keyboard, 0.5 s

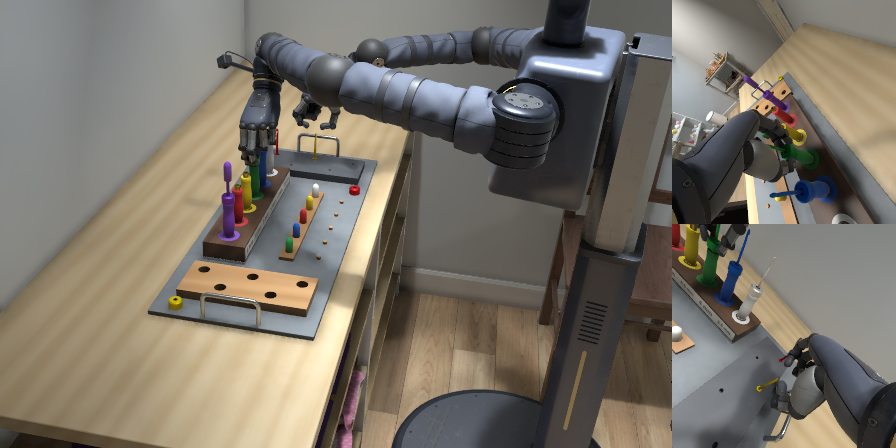R -17 751 1756, -12 99 -1, -99 -12 -10, 13, tips 17 27 106, 18 66 108, 6 44 74, -10 40 66, -21 39 59. L -136 711 1513, 4 100 -1, 22 0 98, 19, tips 15 -30 125, 24 -64 126, 7 -64 125, -10 -40 65, -21 -39 59. Base. Camera 854, 2 50 87, 100 -5 0

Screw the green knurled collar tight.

R> x1 L> f1 s3 e58 x18 thumb 1 -11 -4 index -1 8 -3 middle 0 7 -2 ring 0 0 -5 little 1 0 -5
